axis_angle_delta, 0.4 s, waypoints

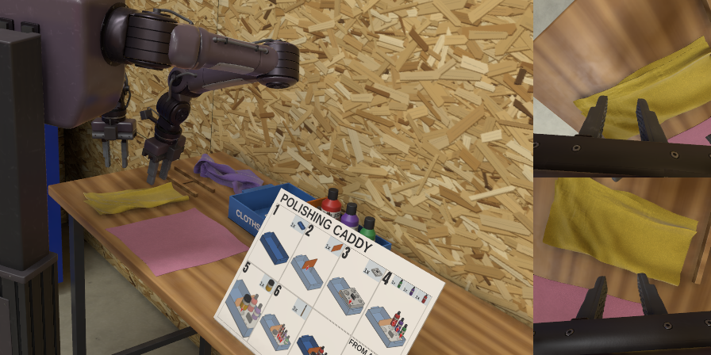R 367 -84 93, 5 22 -97, 97 -23 0, 37. L 398 59 91, -3 -8 -100, 30 -95 7, 36. Base. Camera -1156 -914 846, 87 30 -39, 36 -93 8

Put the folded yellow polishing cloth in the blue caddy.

right position: -0.9 0.6 -0.5; rotation: 0.19 -0.04 -0.98 7.8
left position: 0.3 -1.5 -0.5; rotation: 0.05 0.12 0.99 15.4; gripper: 4.1
base: 0.0 0.0 0.0
